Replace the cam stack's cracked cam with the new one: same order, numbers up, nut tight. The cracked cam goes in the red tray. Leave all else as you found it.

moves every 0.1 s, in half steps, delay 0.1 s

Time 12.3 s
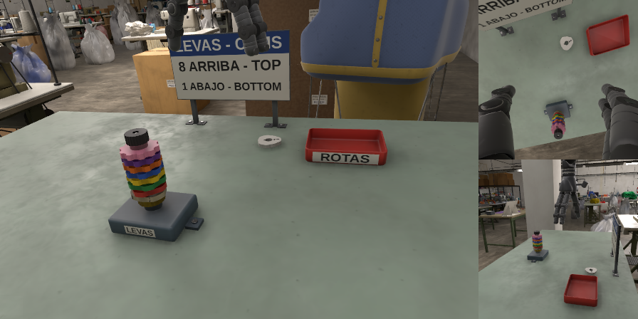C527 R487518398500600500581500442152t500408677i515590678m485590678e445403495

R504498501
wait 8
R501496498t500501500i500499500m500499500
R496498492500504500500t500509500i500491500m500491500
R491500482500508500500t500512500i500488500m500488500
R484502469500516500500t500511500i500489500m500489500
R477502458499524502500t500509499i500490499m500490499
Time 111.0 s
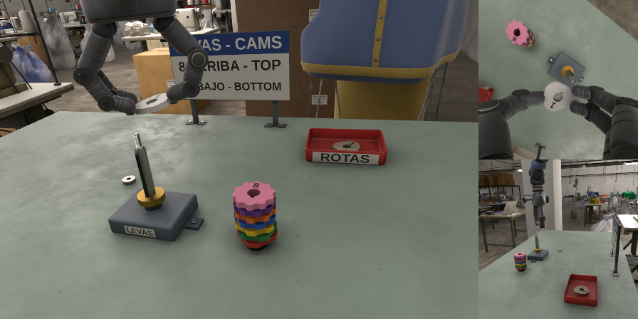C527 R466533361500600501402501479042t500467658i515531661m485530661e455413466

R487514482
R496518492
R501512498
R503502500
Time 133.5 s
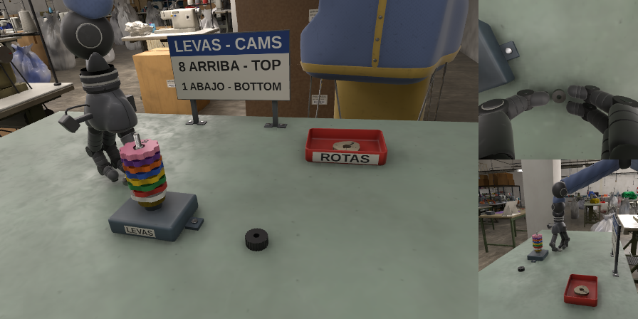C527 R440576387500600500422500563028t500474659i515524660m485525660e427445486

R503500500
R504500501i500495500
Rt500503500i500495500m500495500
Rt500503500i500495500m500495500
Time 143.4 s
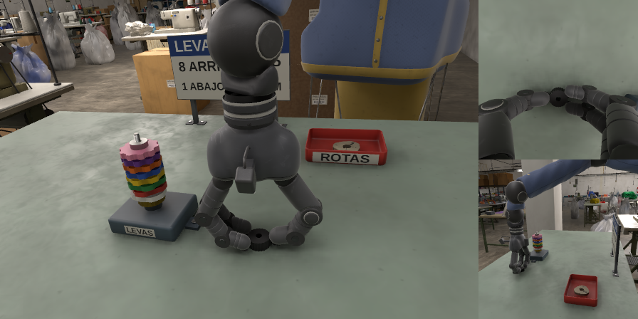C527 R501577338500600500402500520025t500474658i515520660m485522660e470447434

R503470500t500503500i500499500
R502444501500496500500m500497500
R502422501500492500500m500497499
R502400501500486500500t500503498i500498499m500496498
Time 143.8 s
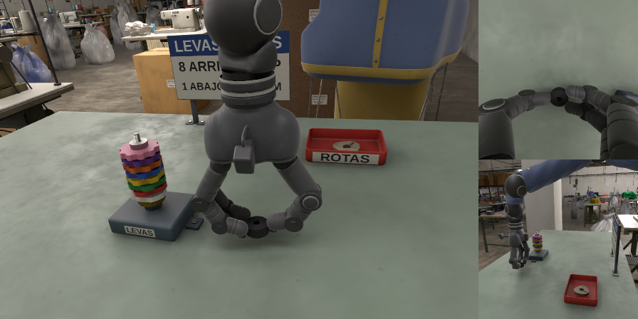C527 R501569338500600500402500518023t500476658i515521660m485522660e470443436

R497392503500480500500t500503498
R482390509502476501500
R466398516502474501500t500504499i500498499m500496498
R444412524500474500500i500497499m500495498e494440539
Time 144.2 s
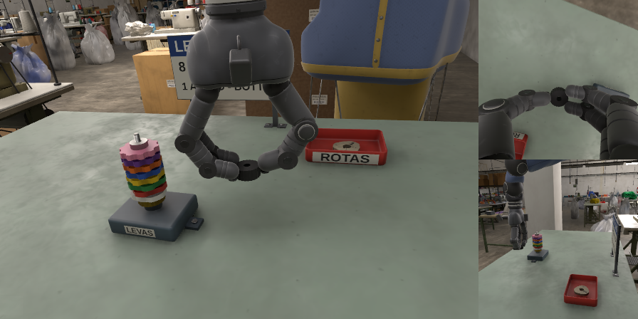C527 R498547339500600500400500503022t500476658i515521660m485522660e471428441

R426434535501474498500
R412458542501474498500t500505498i500496499m500494498
R406478543502476501500
R409492542502480501500
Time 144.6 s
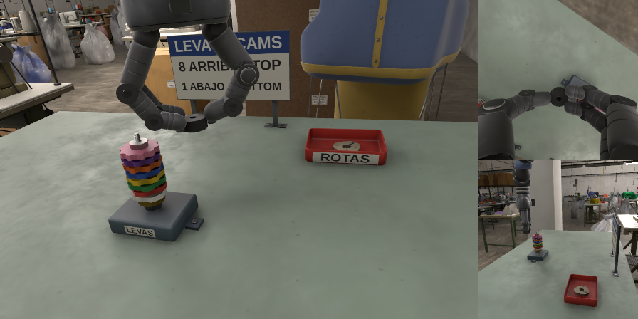C527 R481535347500600500401500483022t500477658i515520660m485521660e467417452

R417496539502484501500
R435500530500490500500
R454504522500494500500
R476512514t500503499i500498499m500495498
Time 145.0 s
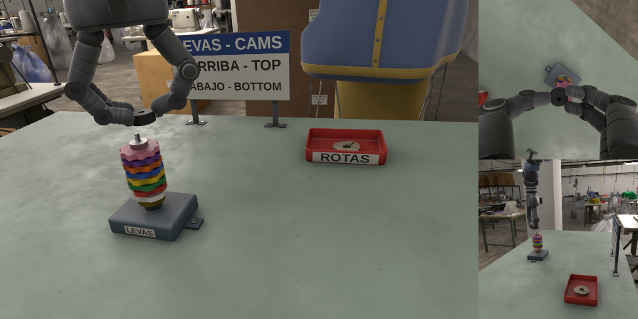C527 R464535354501600500404501473022t500477658i515520660m485521660e460415461

R491518508500500503500
R500512503
R502502501
hold
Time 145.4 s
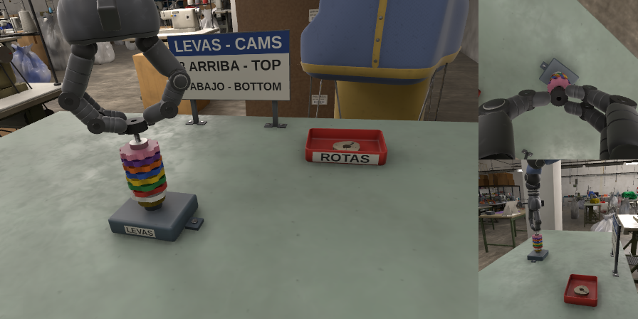C527 R462538355500600500404500472022t500476658i515520660m485521660e457416462

hold
hold
R503502500
R502506501
R502508501
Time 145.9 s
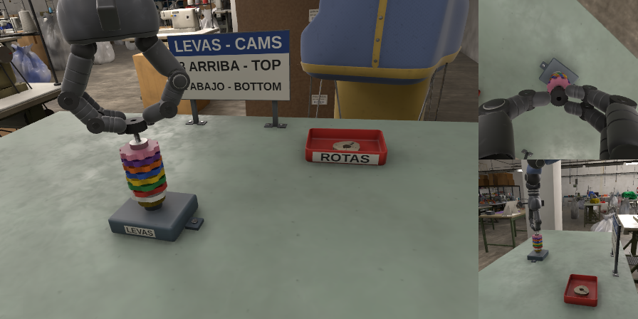C527 R462538355500600500404500473022t500476658i515520660m485521660e457416462

R502506501
R503508500
R503508500
hold
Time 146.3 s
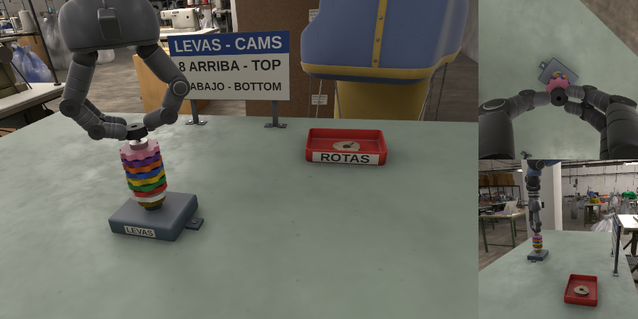C527 R461540356500600500404500473022t500476658i515520660m485521660e457417461

Rt500504499i500498499m500495497
Rm500494497
Rt500505498i500497499
hold
R504500501500504500500
R504500501500516500500
R504498501500550500500e477536497
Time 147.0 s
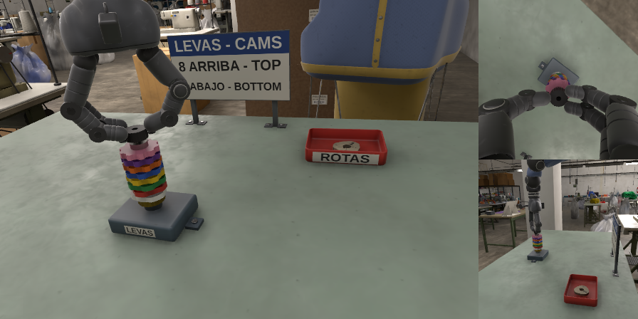C527 R461541356500600500404500474022t500476658i515520660m485521660e457418461

R506500502500586500500
R506500502500602500500
R506500502500604500500
R507500501500604500500
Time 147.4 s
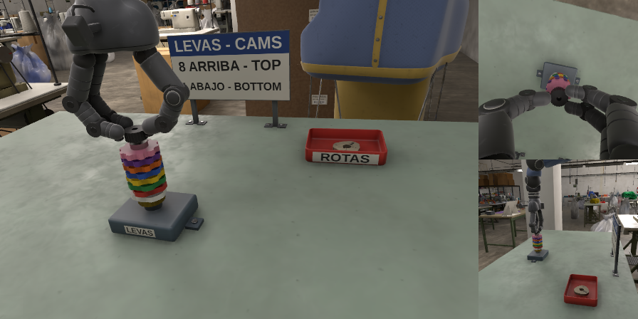C527 R461541355500600500403500526022t500477658i515520660m485522660e451424462

R507500501501602498500
R507500503501602498500e487536494
R509500502500604500500
R509498502500604500500
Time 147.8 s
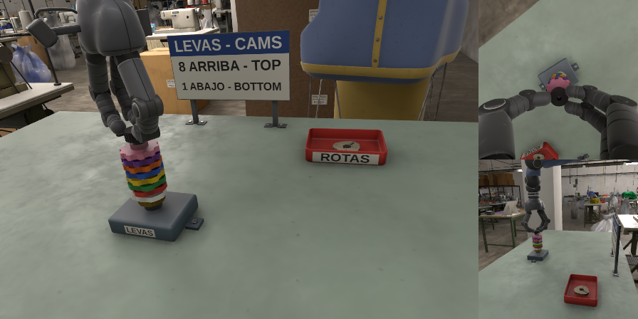C527 R461541355500600500447500585022t500477658i515521660m485521660e448431462

R509498502500602500500
R510500500500602500500
R510500500500602500500e491532492
R510500500500602500500e493528492
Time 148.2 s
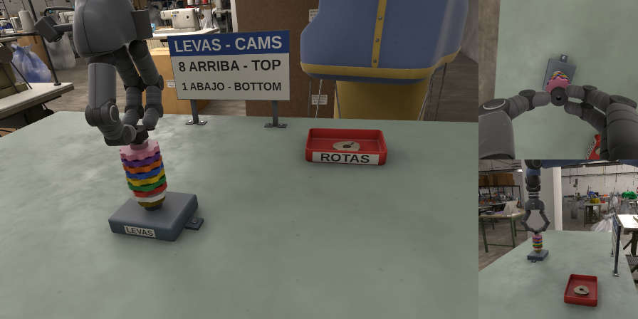C527 R461541356500600500519500598022t500476658i515521660m485521660e444438462

R510498498500602500500
R510498498500604500500
R510500498500602500500e498524490
R510500498500598500500e501512493
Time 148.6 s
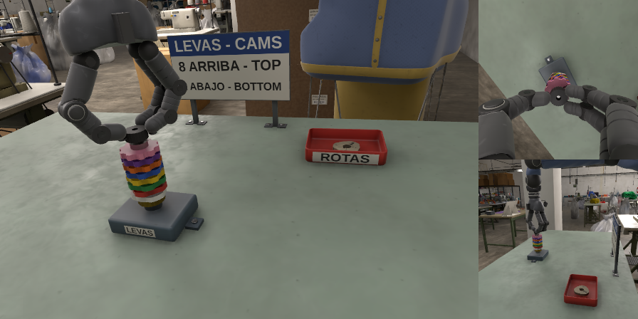C527 R461541356500600500581500558022t500476659i515520660m485520660e442443462

R508500496500598500500e502510491
R508500496500598500500e503510490
R508500496500598500500e503506493
R507500495500598500500e505506491
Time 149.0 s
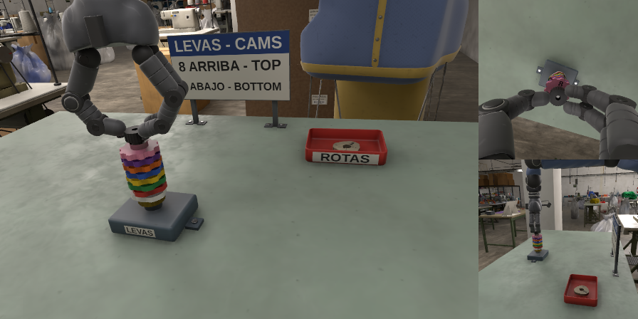C527 R461541356500600500599500490022t500475659i515520660m485519659e442444462

R507498495500598500500e503508493
R505498497500598500500e503506493
R505500497500598500500e502506494
R505500497500598500500e502506494
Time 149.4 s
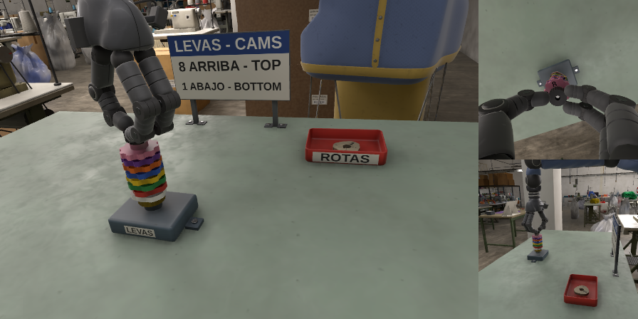C527 R461541356500600500568500427022t500475659i515519660m485519659e442444462

R504498498500598500500e502506494
R504498498501598498500e502506494
R506500499500598500500e501506496
R506500499500598500500e501506496
